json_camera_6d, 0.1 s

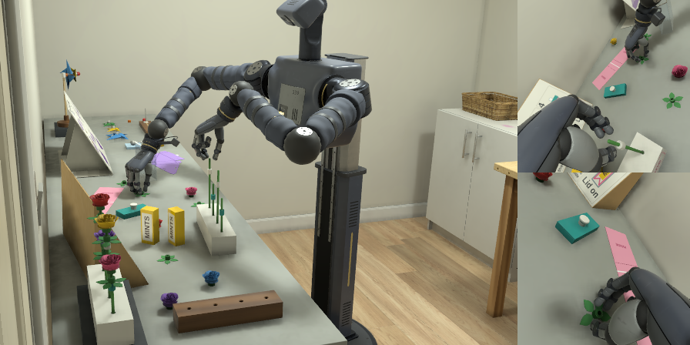R -414 59 2218, -3 96 29, -58 22 -79, 19, tips 15 29 124, 24 62 126, 6 64 125, -10 40 66, -21 39 59. L -148 -52 1904, -1 96 27, 97 8 -25, 16, tips 15 -31 125, 24 -60 125, 6 -64 125, -10 -41 64, -22 -39 58. Base. Camera 732, 2 -96 -29
{"right": {"position": [-0.414, 0.059, 2.218], "rotation": [0.817, 0.188, -0.545, -0.576, 0.225, -0.786], "gripper": 0.019, "thumb": [0.015, 0.029, 0.124], "index": [0.024, 0.062, 0.126], "middle": [0.006, 0.064, 0.125], "ring": [-0.010, 0.040, 0.066], "little": [-0.021, 0.039, 0.059]}, "left": {"position": [-0.148, -0.052, 1.904], "rotation": [0.262, -0.262, 0.929, 0.965, 0.082, -0.249], "gripper": 0.016, "thumb": [0.015, -0.031, 0.125], "index": [0.024, -0.060, 0.125], "middle": [0.006, -0.064, 0.125], "ring": [-0.010, -0.041, 0.064], "little": [-0.022, -0.039, 0.058]}, "base": [0.000, 0.000, 0.000]}

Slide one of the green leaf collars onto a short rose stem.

{"right": {"position": [-0.414, 0.062, 2.217], "rotation": [0.817, 0.189, -0.544, -0.576, 0.223, -0.787], "gripper": 0.010, "thumb": [0.015, 0.033, 0.124], "index": [0.024, 0.056, 0.126], "middle": [0.006, 0.059, 0.125], "ring": [-0.010, 0.040, 0.066], "little": [-0.021, 0.039, 0.059]}, "left": {"position": [-0.156, -0.076, 1.878], "rotation": [0.238, -0.245, 0.940, 0.970, 0.110, -0.217], "gripper": 0.050, "thumb": [0.015, -0.014, 0.125], "index": [0.024, -0.079, 0.126], "middle": [0.006, -0.080, 0.125], "ring": [-0.010, -0.041, 0.066], "little": [-0.022, -0.039, 0.058]}, "base": [0.000, 0.000, 0.000]}
